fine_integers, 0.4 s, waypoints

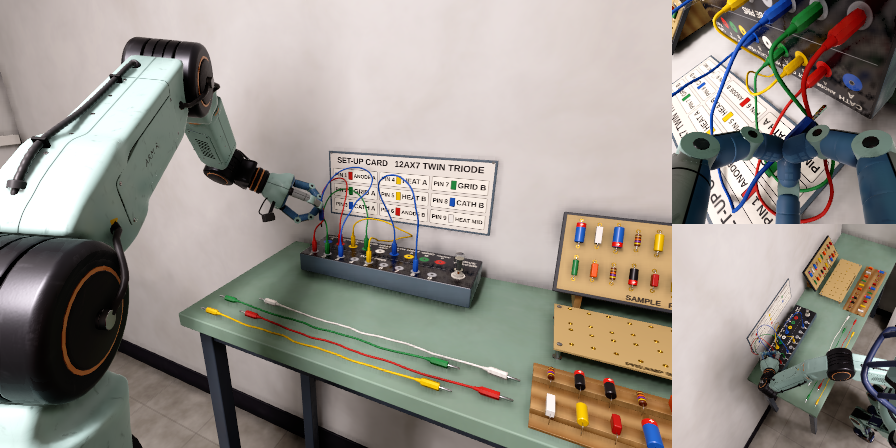R 596 270 145, 64 -61 -47, 49 79 -36, 0, tips 0 -7 133, 7 3 130, -5 7 134. Base. Camera -66 -344 428, 71 61 -34, 64 -76 -3
59573,26975,14474,3653,21121,-7139,0,0,-700,13326,743,315,12991,-495,744,13439,0,0,0

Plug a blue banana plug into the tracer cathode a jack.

60322,27850,13521,3943,20914,-7097,0,0,102,12775,134,34,12587,510,-256,12507,3,2,0
